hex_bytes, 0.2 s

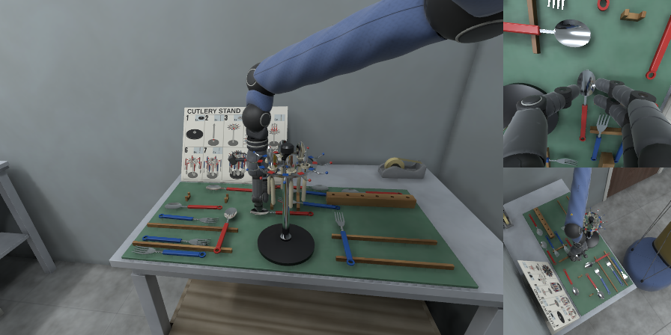R 5 450 672, 0 100 0, 11 0 99, 24, tips 0 -24 177, 15 23 178, -15 22 178. Base. Camera 504, -2 44 90, 100 5 0

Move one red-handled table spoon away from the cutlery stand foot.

7F77DE84E80080580DD76800800800800800800800800800800800800
